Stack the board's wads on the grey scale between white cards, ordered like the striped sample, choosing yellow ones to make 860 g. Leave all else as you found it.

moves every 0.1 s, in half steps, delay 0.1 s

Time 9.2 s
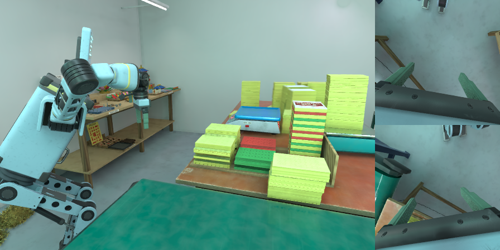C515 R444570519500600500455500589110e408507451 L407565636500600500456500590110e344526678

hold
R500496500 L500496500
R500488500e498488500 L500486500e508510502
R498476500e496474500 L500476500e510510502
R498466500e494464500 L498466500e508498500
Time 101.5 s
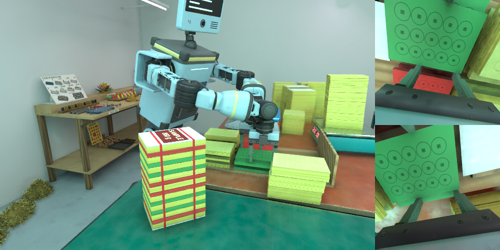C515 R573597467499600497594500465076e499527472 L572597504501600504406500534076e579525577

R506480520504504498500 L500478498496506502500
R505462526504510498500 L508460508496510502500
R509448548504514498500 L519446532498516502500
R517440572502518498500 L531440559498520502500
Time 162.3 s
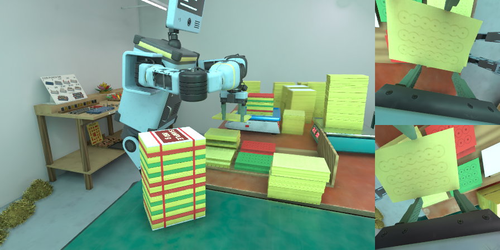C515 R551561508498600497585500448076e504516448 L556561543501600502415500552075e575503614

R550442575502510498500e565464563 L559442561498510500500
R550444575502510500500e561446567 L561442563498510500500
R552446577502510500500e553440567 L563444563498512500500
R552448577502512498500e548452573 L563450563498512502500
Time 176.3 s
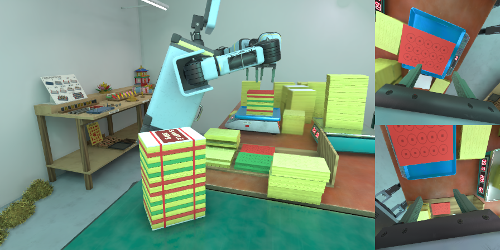C515 R610529590500600499598500479076e590488518 L605529632501600502402500522075e560490692

R465542429498488502500 L448542427500488502500
R467550433500488500500 L449550431498488502500
R467552435500488500500 L449552433498488500500
R469558437500490502500 L451556435500488500500
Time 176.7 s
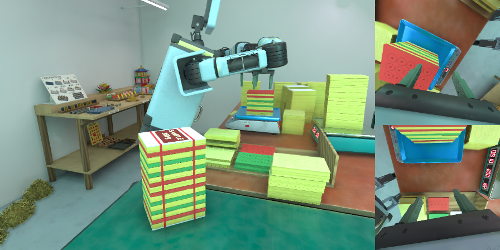C515 R602538574500600498599500489076e590493500 L593538616500600502401500512075e565491686

R471562439500490502500 L453562437500490500500
R473568443500488500500 L457566439500490500500
R475570447500488500500 L459570443500488502500e529528455
R477574454500490502500 L461574449498488502500e525530455
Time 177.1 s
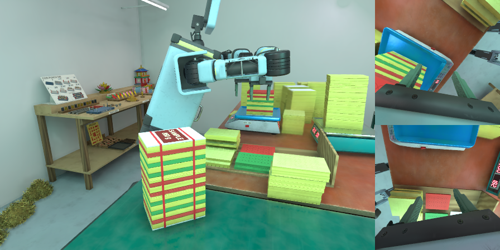C515 R595552561500600499600500497076e588501486 L583552602500600502400500504075e571496677

R481580460500490502500 L465580455498490500500
R487582470498490500500 L473580465500492500500
R492578480498492500500 L479578476500492500500
R496546492500494500500 L490546488
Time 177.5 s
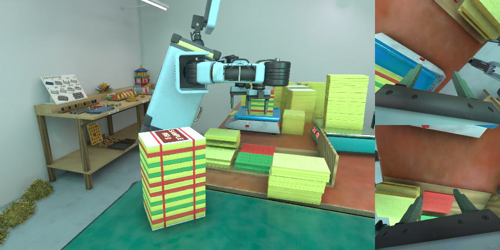C515 R591569552500600498600500505076e584510477 L575569592499600502400500495075e576504667

L496514498
R500500500
hold
hold
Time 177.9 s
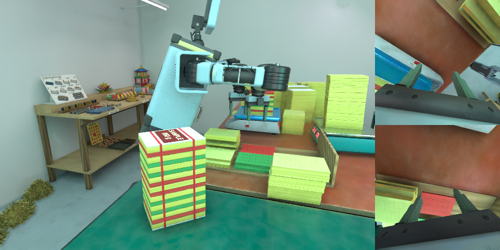C515 R590575551500600498600500508076e584514476 L574575591500600502400500493075e577508665

hold
B498500496
B492500485
B484499469
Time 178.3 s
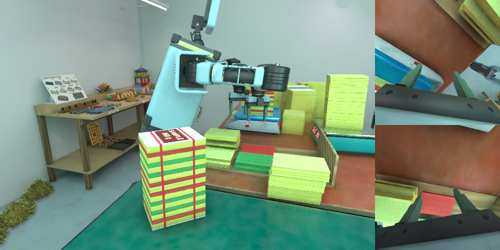C515 R590575550500600498600500507076e583514475 L574575590500600502400500494075e577508665

B476499454
B470499442
B466499435
B464500432
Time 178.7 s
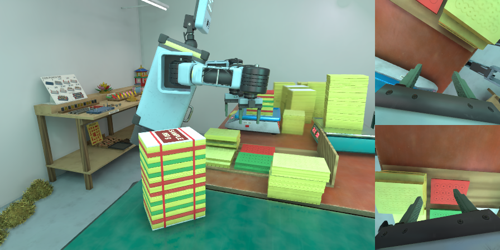C515 R574575534500600498600500492076e560514463 L564575576500600502400500509075e579508652

B465500433
B469500439
B474499449
B481499463
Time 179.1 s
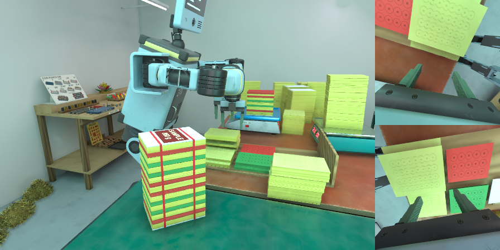C515 R549575518500600498596500472076e521514451 L547575561501600502404500528075e577508632

B489500478
hold
hold
hold
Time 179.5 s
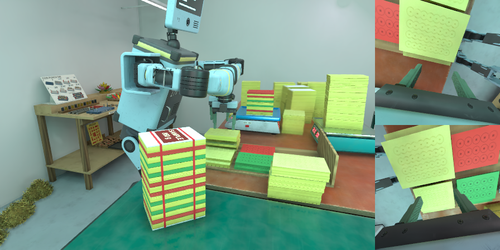C515 R542575515499600498594500467076e505514448 L543575558501600502406500534075e576508625

hold
hold
hold
hold
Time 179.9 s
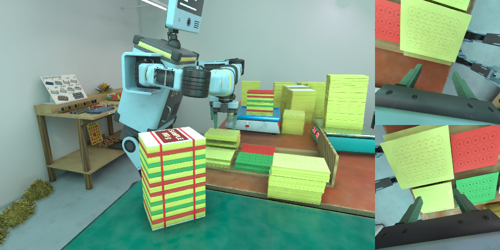C515 R542575515499600498594500467076e506514449 L543575558501600502406500534075e576508625

hold
hold
hold
R504536504500502500500 L504534498
R506568506 L508568496500502500500
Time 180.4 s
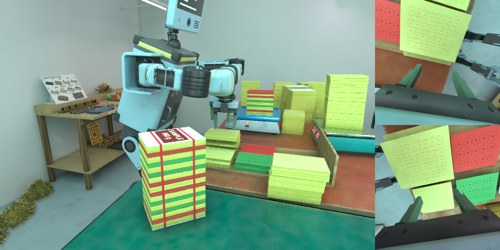C515 R542575515499600498594500467076e506514449 L543575558501600502406500534075e576508625

R504570504500502500500 L506570498
R502550502 L502550496
R502526510 L496526490
R506508520 L492508484
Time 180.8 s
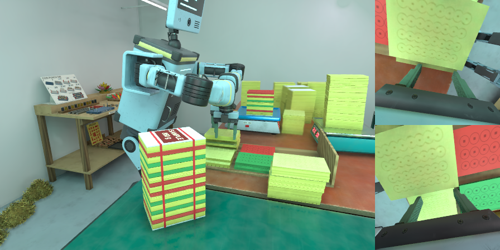C515 R543587515499600498594500466076e507521450 L544587557500600502406500535075e575516624

R508500518 L492500484
R506496514 L492496482
R504482508 L492482478
R498468496 L491468472
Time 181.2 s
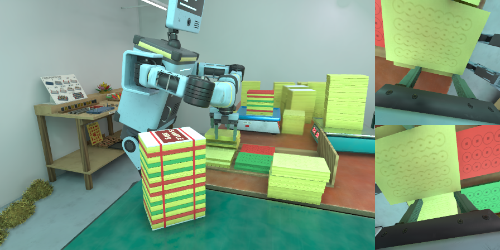C515 R544589518499600497594500466076e509522452 L543589555501600503406500533075e575517621

R487464468 L481464448
R477470440 L472470423
R472480419e427476444 L466480407e478490414
R468488411 L464486401
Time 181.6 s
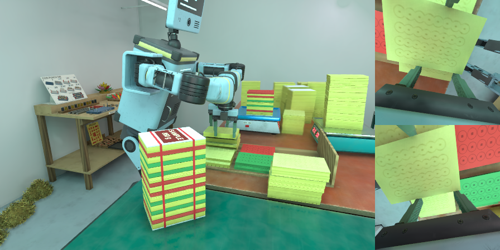C515 R542584512499600497594500466076e502518446 L541584548501600503406500533075e573515611

R468496413 L464496403
R468506413 L464506405
R472526423 L468524415
R477538440 L473536431
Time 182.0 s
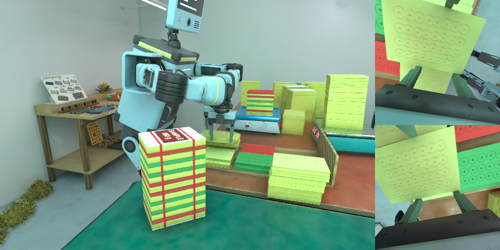C515 R535582493499600498594500466076e483516435 L534582528501600503406500534075e565515592

R489526468 L485526460
R496508492 L492508484
hold
hold
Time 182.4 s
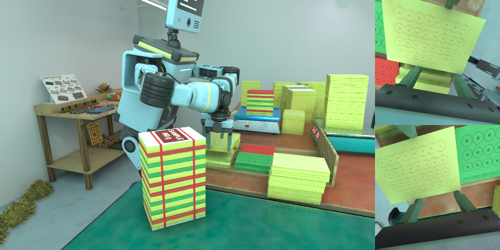C515 R531588481499600498594500466076e475517433 L529588516501600503406500534075e560519584

hold
R500526502502502500500 L498524496498504500500
R500548502502504500500 L500548496498506500500
R500548502e510516506 L498548496
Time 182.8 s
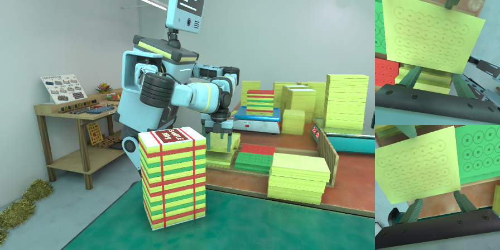C515 R531590481499600498594500466076e475518433 L529590516501600502406500534075e560520584

R500532502e508506504 L498530498
R498514496 L500514504
R496504490 L502504510
R494500484 L506500516
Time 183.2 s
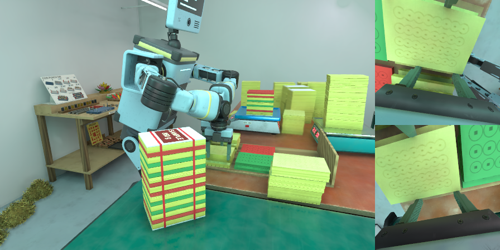C515 R530598481499600498594500465076e476520433 L530598517501600502407500536075e559524584

R494494484 L508494518
R498468496 L508468518
R506440514 L508442522
R517434542 L517436546
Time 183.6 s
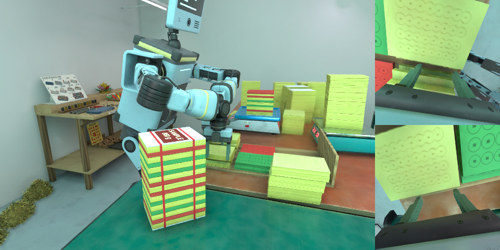C515 R529596478499600499593500464076e473519432 L531596520501600502407500536075e562522588

R527444571 L525444573
R532460589498498502500e585490530 L532460589500498502500
R536474595e595492540 L536474597
R536486597500498500500e593500548 L536486599502498500500
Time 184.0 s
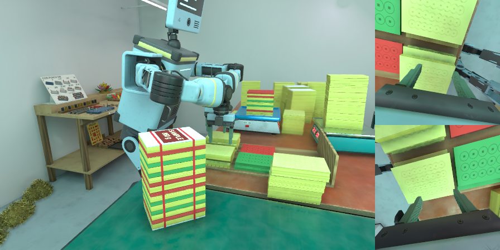C515 R535582492499600498594500465076e485516436 L536582534501600501407500536075e570514602

R534494599e591506556 L536494601
R532498595 L534498597
R530500585 L530502587
R519502552 L517502550
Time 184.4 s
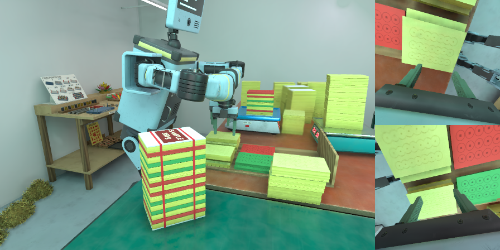C515 R542581513499600498594500466076e505516448 L544580556501600501406500535075e576512624

L504500514
L500500498
hold
hold
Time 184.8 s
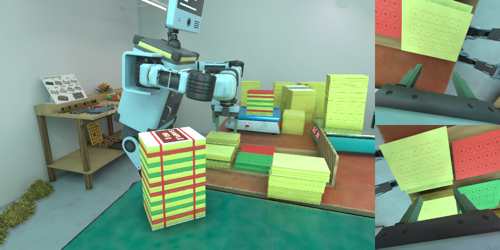C515 R545581520499600498594500466076e511517453 L546581563501600502406500535075e576512631

hold
hold
hold
R500500498
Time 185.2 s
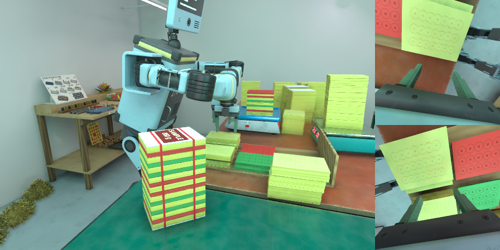C515 R545581520499600498594500466076e511517453 L546581563501600502406500535075e576512631

hold
hold
R500534502 L498536498500498500500
R502568506 L498568496e498536490
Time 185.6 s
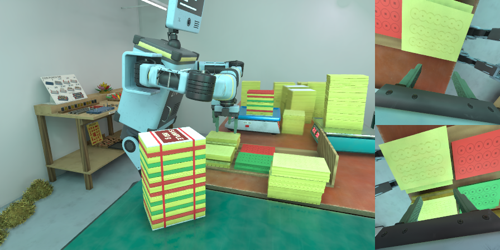C515 R545581520499600498594500466076e510517453 L546581563501600502406500535075e576512631

R502570506 L498568498e498534492
R502548504 L498548498
R504524510 L496526490
R506508518 L492508482
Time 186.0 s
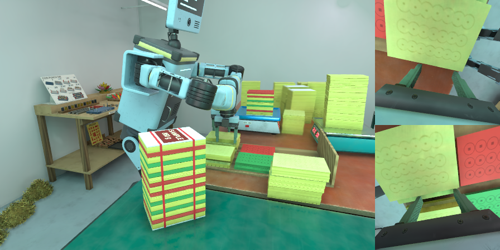C515 R545594521499600498594500466076e511525455 L546594562501600502406500534075e576519629

R506500518 L494500482
R506496516 L496496484
R506478514502504498500 L500478486496504502500
R508456514504508498500 L510454490496508502500
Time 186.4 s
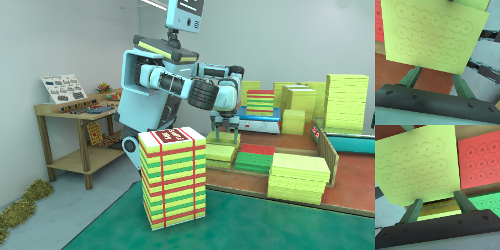C515 R546594523498600497594500466076e513525457 L545595560501600503406500534075e575520626

R520434516504512498500e514464506 L528432497496514500500
R532420521502516498500e520456512 L546420503498516500500
R542412523502518498500e524454520 L558414507498518502500
R548410523502516500500 L562412509496518502500
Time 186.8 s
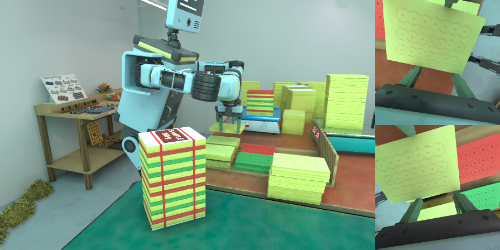C515 R551580525499600497591500458076e516519459 L553580561501600503409500542075e576512630

R550412523504516500500 L562412509498516500500
R550412523504514498500 L564412509498514500500
R552412521502514498500 L564412509498514500500
R552412523502514500500 L566412511498514500500
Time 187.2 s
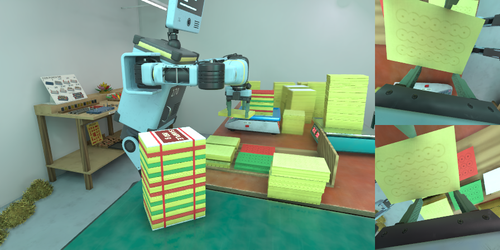C515 R560564528499600498586500449076e521509464 L565563563501600502414500551075e576501638

R554412523502512500500 L564412511498512500500e492458520
R554412523502512498500 L564412511498512500500e492460514
R552416523502510498500 L562416511498510500500e492464508
R548424521502508498500 L554426509498508500500
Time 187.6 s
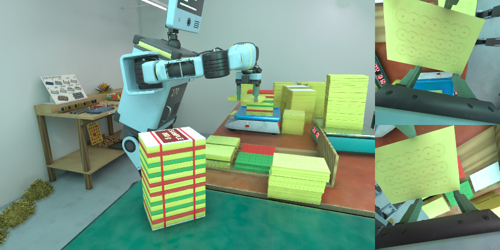C515 R573543532498600498580500441076e526499473 L581543567501600502420500559075e574493642

R530452515 L534452505
R510484508
hold
hold
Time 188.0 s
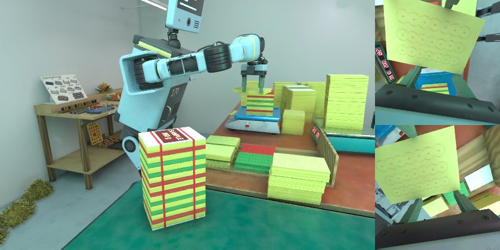C515 R578535534499600498579500439076e528494479 L587535569501600502421500561075e573489643

hold
hold
B502502504
B507508516
B514516532
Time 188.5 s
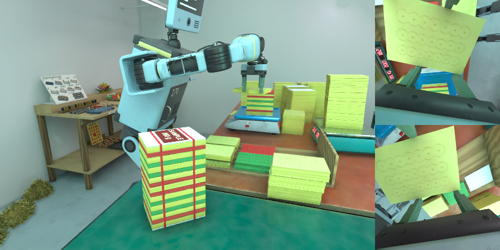C515 R578535535499600498579500439076e529494480 L587535569502600502421500561075e573489643

B520524547
B524529556
B525532559
B524531557
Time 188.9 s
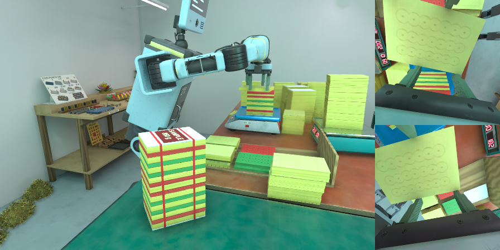C515 R591535553499600498585500448076e551494496 L596535588501600502415500552075e574489664

B521526551
B516520540
B510512525
hold
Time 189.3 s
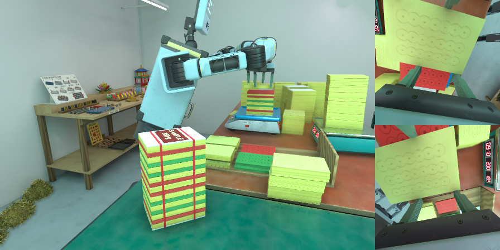C515 R607535587499600498593500464076e575494520 L606535623501600502407500536075e571489690

hold
B500500500
hold
hold
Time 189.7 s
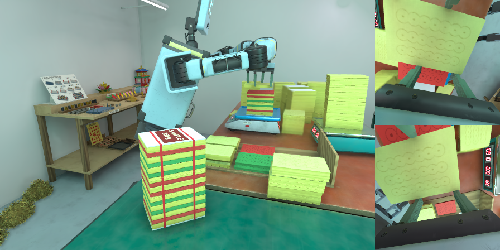C515 R608535589500600498594500465076e577494522 L606534625501600503406500534075e571489692

hold
hold
hold
hold
